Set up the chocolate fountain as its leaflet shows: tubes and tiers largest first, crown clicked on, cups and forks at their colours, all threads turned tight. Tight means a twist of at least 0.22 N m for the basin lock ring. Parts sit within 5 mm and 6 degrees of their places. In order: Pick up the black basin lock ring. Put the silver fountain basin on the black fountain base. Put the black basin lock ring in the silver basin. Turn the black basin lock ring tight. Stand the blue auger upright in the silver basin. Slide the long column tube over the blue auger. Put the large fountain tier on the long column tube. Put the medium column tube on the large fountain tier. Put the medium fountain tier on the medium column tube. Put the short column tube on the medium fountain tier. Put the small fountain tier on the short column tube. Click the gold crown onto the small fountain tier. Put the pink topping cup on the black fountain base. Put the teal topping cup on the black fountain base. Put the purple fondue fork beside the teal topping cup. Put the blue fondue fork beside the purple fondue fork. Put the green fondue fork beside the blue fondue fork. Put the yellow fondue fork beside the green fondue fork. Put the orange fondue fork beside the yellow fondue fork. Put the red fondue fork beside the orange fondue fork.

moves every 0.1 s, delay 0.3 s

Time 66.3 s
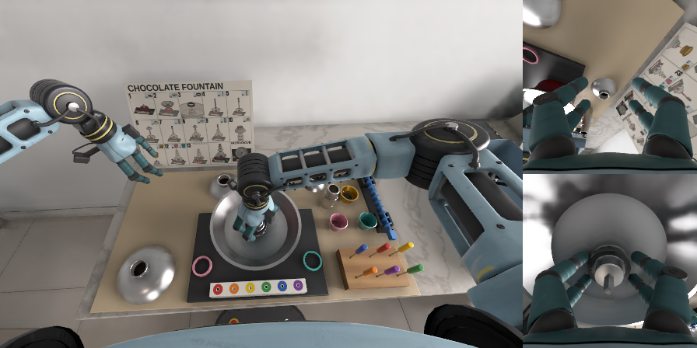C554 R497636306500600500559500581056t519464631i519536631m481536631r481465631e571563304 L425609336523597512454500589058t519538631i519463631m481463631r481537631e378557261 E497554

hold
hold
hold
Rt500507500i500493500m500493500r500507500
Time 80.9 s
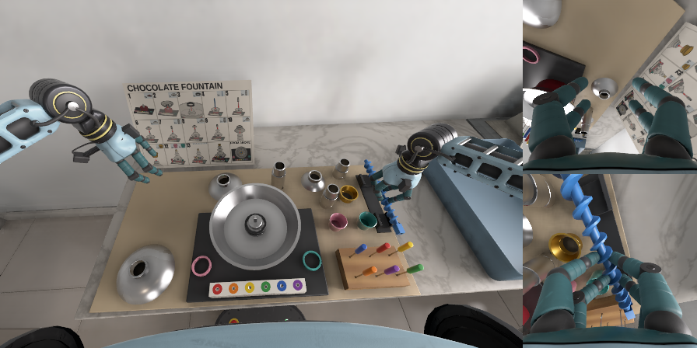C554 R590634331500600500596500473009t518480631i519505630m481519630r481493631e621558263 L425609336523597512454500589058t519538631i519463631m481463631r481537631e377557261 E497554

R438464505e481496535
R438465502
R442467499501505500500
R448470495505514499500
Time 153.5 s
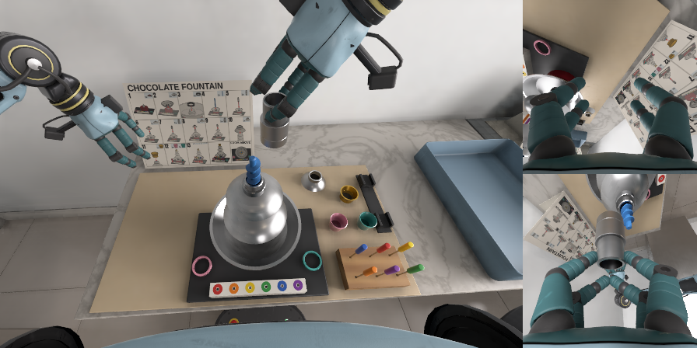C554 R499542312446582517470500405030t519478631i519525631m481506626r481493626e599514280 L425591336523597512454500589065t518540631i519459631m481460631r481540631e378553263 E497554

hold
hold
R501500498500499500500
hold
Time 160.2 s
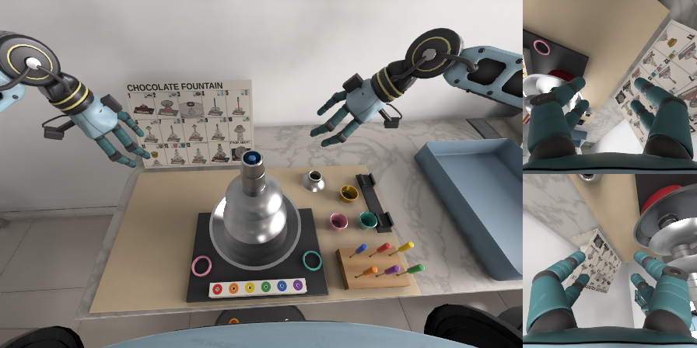C554 R540589348446582520464499407064t519460631i519540631m481540631r481460632e615541275 L425591336523597512454500589065t518540631i519459631m481460631r481540631e378553262 E497554

R510568510501505499500e493516511
R507568507501505500500
R506564505501505500500
R505557504501504499500
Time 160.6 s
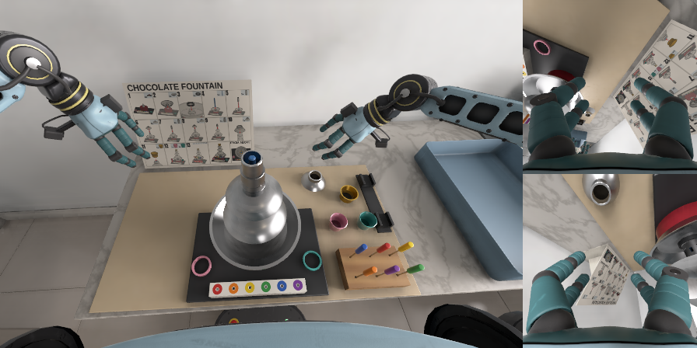C554 R545610354447582523459499409064t519460631i519540631m481540631r481460632e614548278 L425591336523597512454500589065t518540631i519459631m481460631r481540631e378553262 E497554

R505547503501504499500
R503536502
R502522501
R501511500
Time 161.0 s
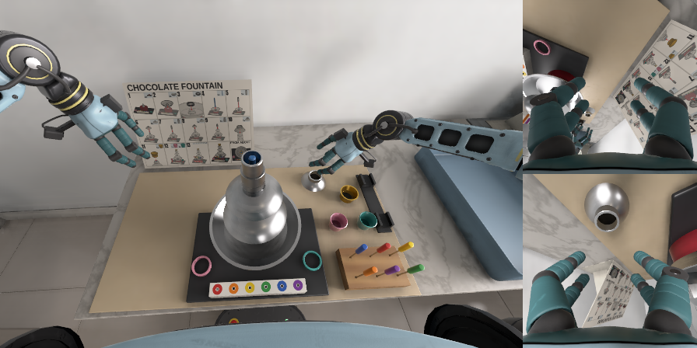C554 R547630356449582525455499411064t519460631i519540631m481540631r481460632e611554281 L425591336523597512454500589065t518540631i519459631m481460631r481540631e378553262 E497554

hold
hold
hold
hold
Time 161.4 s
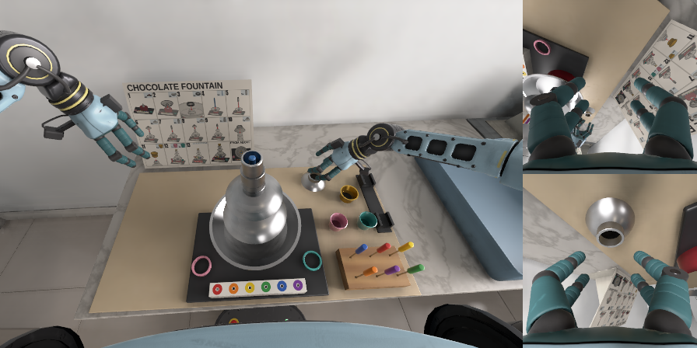C554 R548636356449582527453500411064t519460631i519540631m481540631r481460632e610556282 L425591336523597512454500589065t518540631i519459631m481460631r481540631e378553262 E497554

hold
hold
R499499499
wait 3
R498506499
R496513500
R495519500
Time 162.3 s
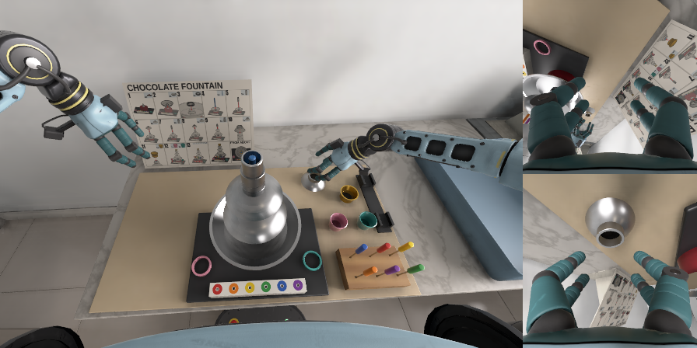C554 R547636356449582527453500412064t519460631i519540631m481540631r481460632e610556282 L425591336523597512454500589065t518540631i519459631m481460631r481540631e378553262 E497554

R495521501
R495521501
R495520501
R496514500
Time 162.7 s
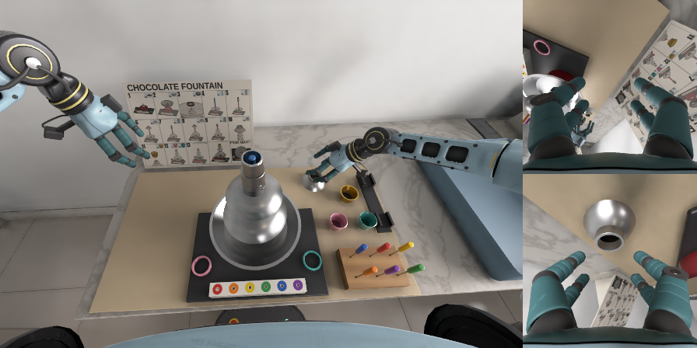C554 R546640357449582527454500411064t519460631i519540631m481540631r481460632e608559284 L425591336523597512454500589065t518540631i519459631m481460631r481540631e378553262 E497554

hold
hold
hold
hold
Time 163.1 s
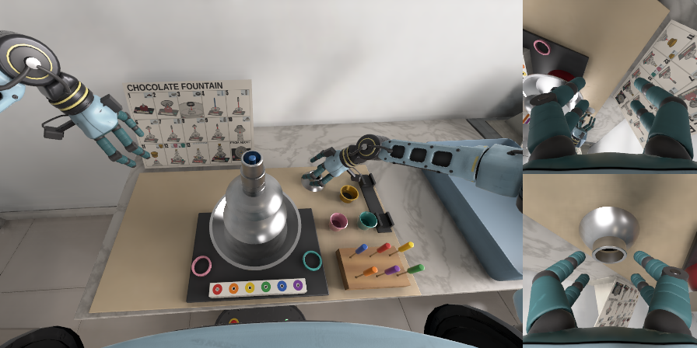C554 R545647357449582526454500411064t519460631i519540631m481540631r481460632e606562286 L425591336523597512454500589065t518540631i519459631m481460631r481540631e378553262 E497554

Rt500512500i500489500m500488500r500511500
hold
Rt500512500i500489500m500488500r500511500
Rt500508500i500488499m500489500r500512499
Rt500503499i500495498m500496499r500505498
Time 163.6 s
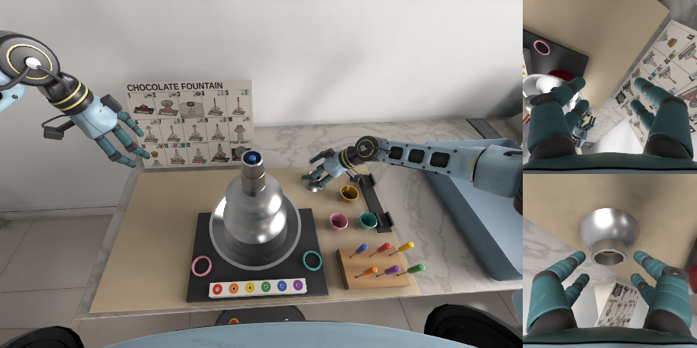C554 R545647357449582527453500412054t519465631i519536632m481535631r481465632e606562286 L425591336523597512454500589065t518540631i519459631m481460631r481540631e378553262 E497554

Rt500507498i500487497m500491497r500510497
Rt500512496i500480494m500486495r500514495
hold
R500494499t500516496i500477493m500488496r500512496
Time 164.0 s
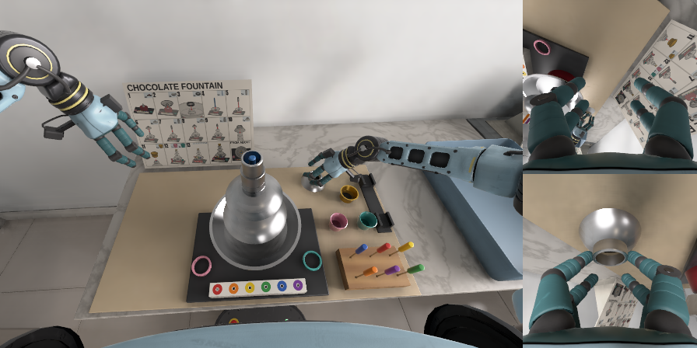C554 R545647357449582527453500412043t519471631i519530631m481524631r481476631e606562286 L425591336523597512454500589065t518540631i519459631m481460631r481540631e378553262 E497554

R500486499m500493498r500507498
R500477499m500496499r500504499
R499471497500499500500i500477494m500499500r500501500
R497463496500497500500
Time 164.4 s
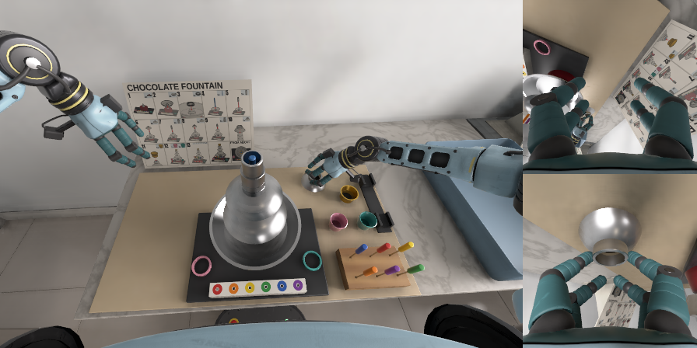C554 R545646357449582527453500412041t519472630i519529631m481510626r481490626e606561286 L425591336523597512454500589065t518540631i519459631m481460631r481540631e378553262 E497554

R495456493500494500500
R492448490500492500500
R489440488500489501500e508478493
R486436485500488501500
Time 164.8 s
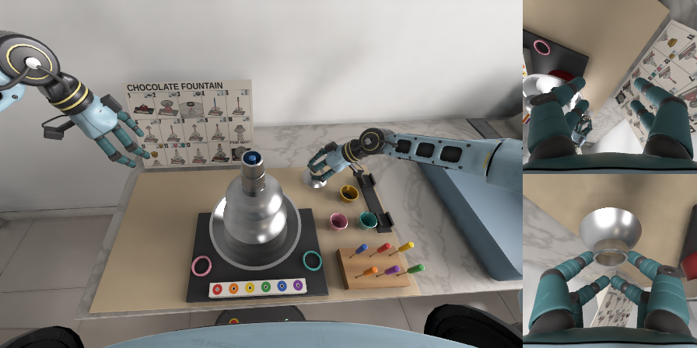C554 R544636357449582526455500411041t519473630i519530631m481508626r481492626e609556284 L425591336523597512454500589065t518540631i519459631m481460631r481540631e378553262 E497554

R482434482500487500500
R480436478499487500500
R477437476499488500500
R475439473499489500500
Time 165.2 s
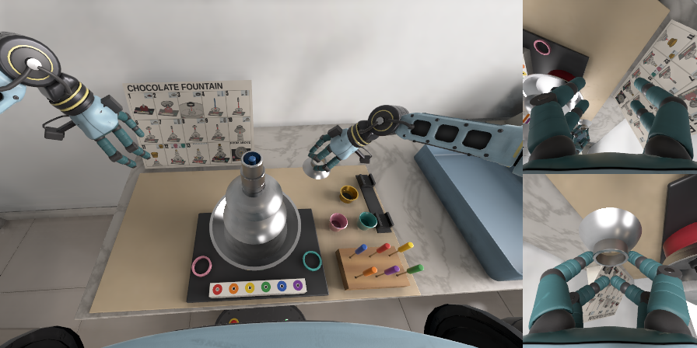C554 R540618353446582521465501406041t519473630i519530631m481508626r481492626e612549280 L425592336523597512454500589065t518540631i519459631m481460631r481540631e378553262 E497554

R473441471500489500500
R471442470500489500500e495479501
R470443468500489501500e493477502
R470443468499489501500e491478504
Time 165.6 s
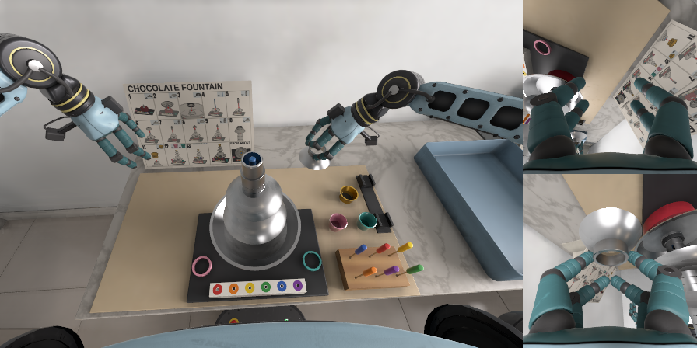C554 R533597345444582513477500403041t519473630i519530631m481508626r481492626e612543279 L425592336523597512454500589065t518540631i519459631m481460631r481540631e378553262 E497554

R469443467499489500500
R469444467499489500500
R469444467500488500500
R469444467500488501500
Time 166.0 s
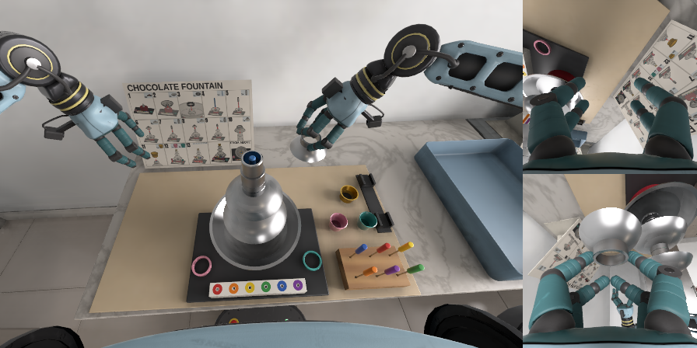C554 R523578335443582507489501401041t519473630i519530631m481508626r481492626e610535280 L425591336523597512454500589065t518540631i519459631m481460631r481540631e378553262 E497554

R468445466499489501500
R466448464499488501500
R464453461499487500500
R463467461500485500500e474479511
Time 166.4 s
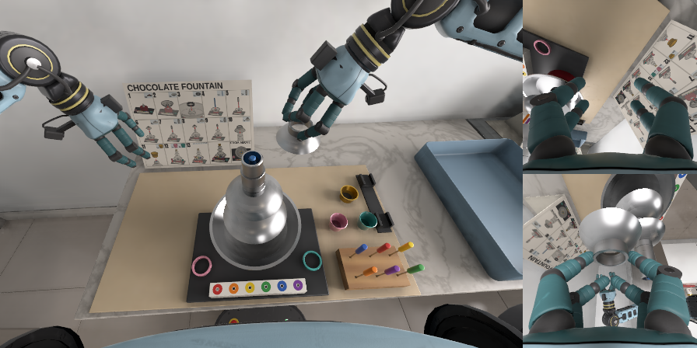C554 R513560325443582500501501400041t519473630i519530631m481508626r481492626e605528282 L425591336523597512454500589065t518540631i519459631m481460631r481540631e378553262 E497554

R464487462500484501500e476486511
R469506468500485501500
R478518476499488501500
R487519485499492501500
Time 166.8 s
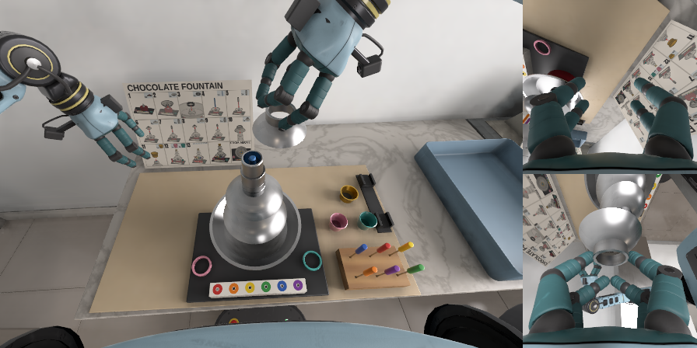C554 R501546313444582491516500401041t519473630i519530631m481508626r481492626e597521286 L425591336523597512454500589065t518540631i519459631m481460631r481540631e378553262 E497554

hold
R499505496
hold
hold
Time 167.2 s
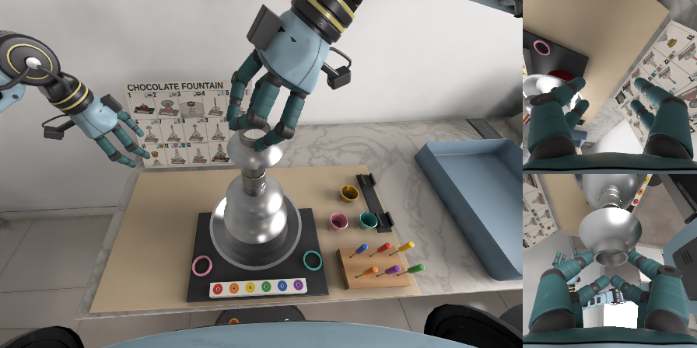C554 R493550305445582483529500404041t519473630i519530631m481508626r481492626e594521288 L425591336523597512454500589065t518540631i519459631m481460631r481540631e378553262 E497554

hold
hold
hold
hold
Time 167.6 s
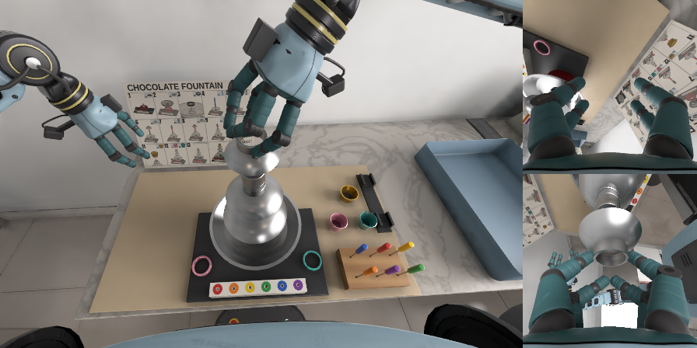C554 R493551305445582483529500404041t519473630i519530631m481508626r481492626e594521289 L425591336523597512454500589065t518540631i519459631m481460631r481540631e378553262 E497554

R502500498
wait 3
R500504501500500498500
R498509502500500497500
R498517502
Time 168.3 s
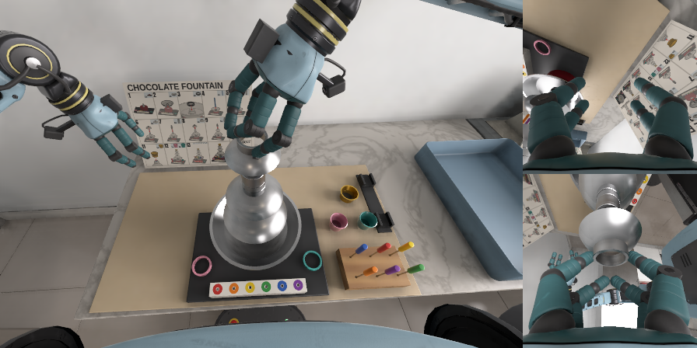C554 R493551305445582483529500404041t519473630i519530631m481508626r481492626e594522288 L425591336523597512454500589065t518540631i519459631m481460631r481540631e378553262 E497554

R499521501
R501517500
R502509499
hold
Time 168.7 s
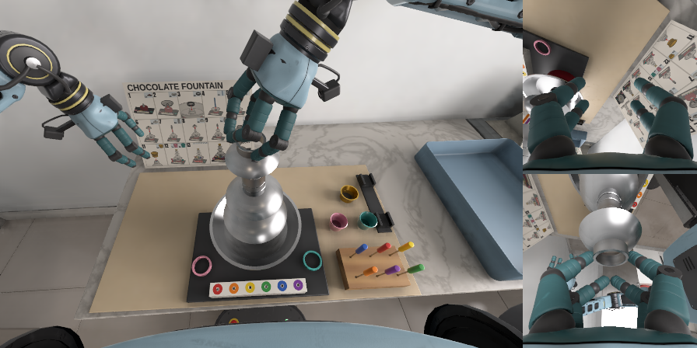C554 R492556306447583483529499404041t519473630i519530631m481508626r481492626e593522290 L425591336523597512454500589065t518540631i519459631m481460631r481540631e378553262 E497554

Rt499514497i500476493
hold
hold
R501500499
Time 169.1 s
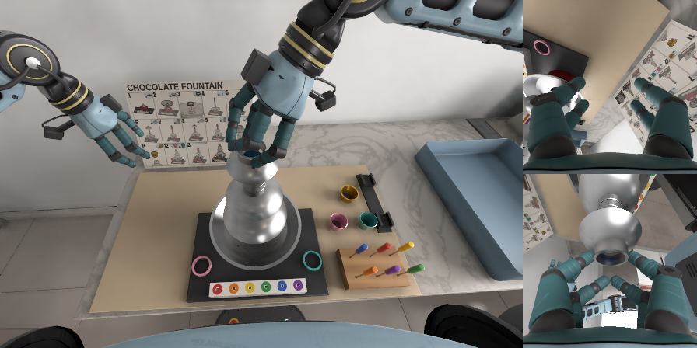C554 R492559306447583483529499404041t519473631i519530631m481508626r481492626e593523290 L425591336523597512454500589065t518540631i519459631m481460631r481540631e378553262 E497554

R501503499
R501505499
R501506499
R501507498
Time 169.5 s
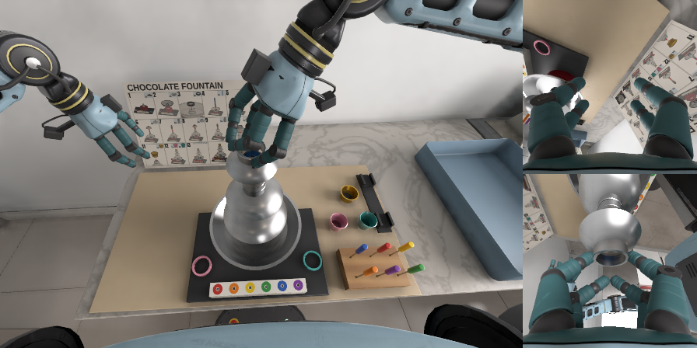C554 R492559306447583483529499404041t518473631i519530631m481508626r481492626e593523290 L425591336523597512454500589065t518540631i519459631m481460631r481540631e378553262 E497554

R501507498
R501507499
R501507499
R500507499
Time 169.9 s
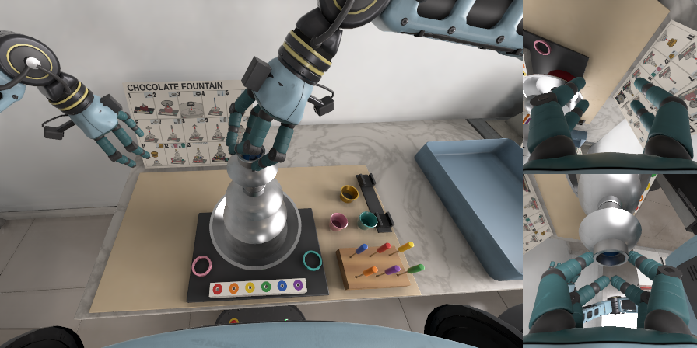C554 R492561306447583483529499404041t518473631i519530631m481508626r481492626e594524290 L425591336523597512454500589065t518540631i519459631m481460631r481540631e378553262 E497554

R500507499
R501507499
R501507499
R501507499
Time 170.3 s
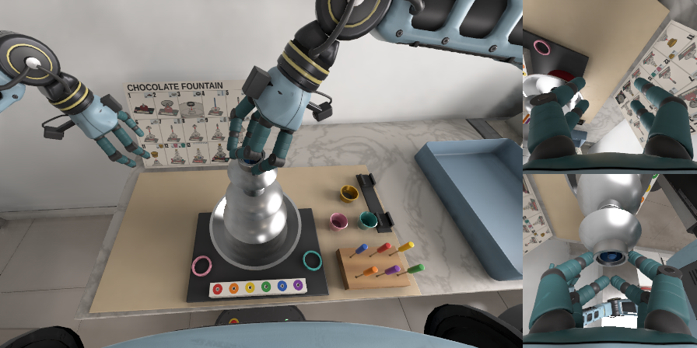C554 R492564306447583483529499404041t518473631i519530631m481508626r481492626e594525291 L425591336523597512454500589065t518540631i519459631m481460631r481540631e378553262 E497554

R501507499
R501507499
R501507499
R500506499
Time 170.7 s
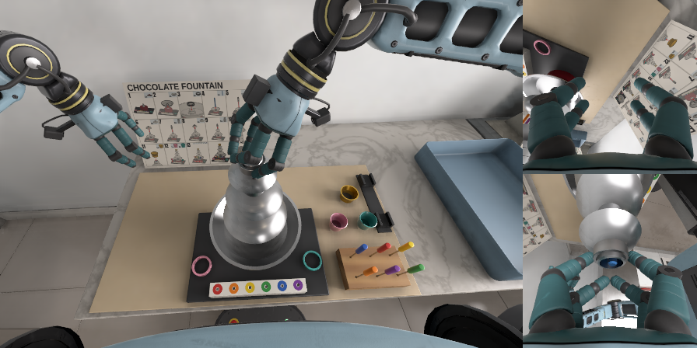C554 R492566306447583483529499404041t518473631i519530631m481508626r481492626e594526291 L425591336523597512454500589065t518540631i519459631m481460631r481540631e378553262 E497554

R500505499t501514497i499476493
R501499499i499476493
R501499499i498476493
Ri498476493
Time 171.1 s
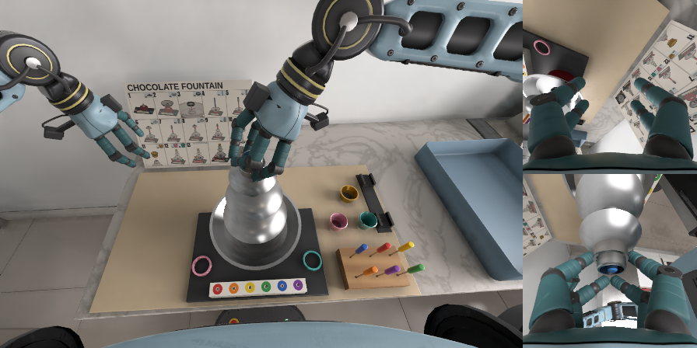C554 R492568306447583483529499404041t518473631i519530631m481508626r481492626e594527291 L425591336523597512454500589065t518540631i519459631m481460631r481540631e378553263 E497554

Ri498476493
Ri498476493
Ri498476493
Rt500511497i499481495
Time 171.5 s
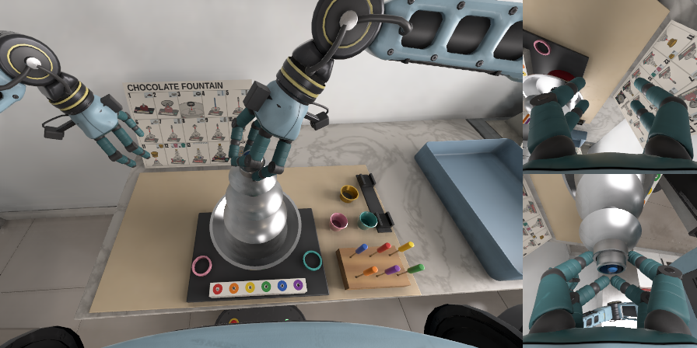C554 R492568306447583483529499404041t519473631i519530631m481508626r481492626e594527291 L425591336523597512454500589065t518540631i519459631m481460631r481540631e378553263 E497554

Rt500504499i499493499
R501499499t500499500i500501500m500501500r500499500
Rt500497500i500503500m500503500r500497500
R502498499t500495500i500505500m500505501r500495501
R506491500t500485500i500514500m500524504r500476504
R512483502t500489500i500512500m500526505r500474505
R519476505t500494500i500505500m500523504r500477504
R526475508500501499500i500499500m500514502r500486502
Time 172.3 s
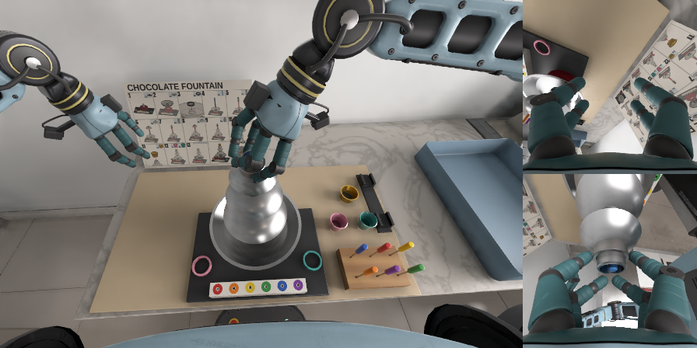C554 R493567306447583483529499404054t519465631i519536631m481515627r481485627e594527291 L425591336523597512454500589065t518540631i519459631m481460631r481540631e378553262 E497554

R535489512501504496500t500501500
R542508515501507494500m500504500r500496500
R548525518502510492500
R551535519502512491500
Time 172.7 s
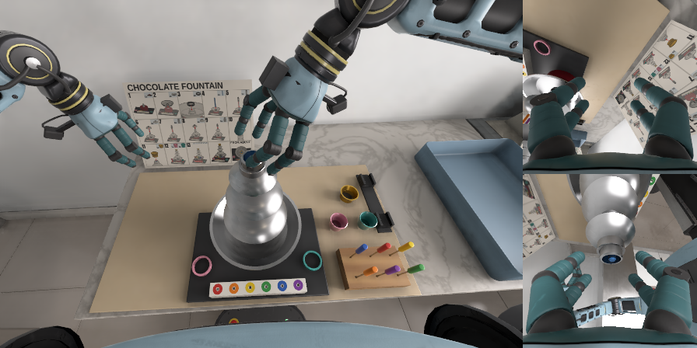C554 R500560309448584484528499404066t519459631i519541632m481538631r481462631e599526287 L425591336523597512454500589065t518540631i519459631m481460631r481540631e378553262 E497554

R553540520502513490500
R553542520502513489500e522513481
R553543521501513489500
R553543520501513489500
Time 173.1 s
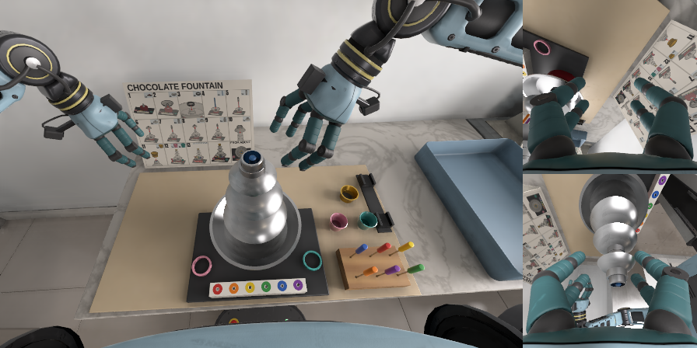C554 R516570315454588492516499401065t519460631i519541632m481540631r481460631e607531281 L425591336523597512454500589065t518540631i519459631m481460631r481540631e378553262 E497554

R554543520501513489500
R554543521501513489500
R553544520500513489500
R551545520500513488500
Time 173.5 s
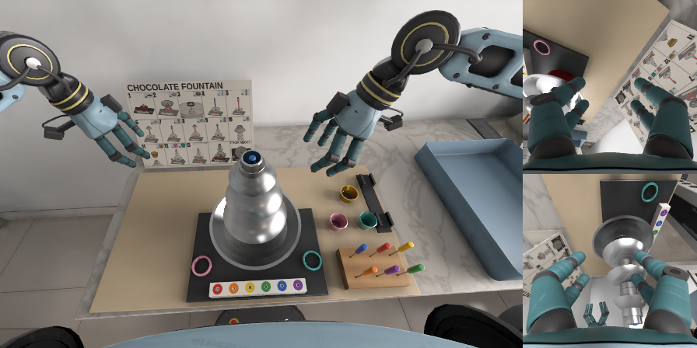C554 R534584323463593498501499400065t519460631i519541632m481540631r481460631e614536275 L425591336523597512454500589065t518540631i519459631m481460631r481540631e378553262 E497554

R549547519499514488500
R546550518499514488500e502508499
R543554517499514489500
R539557515499514489500
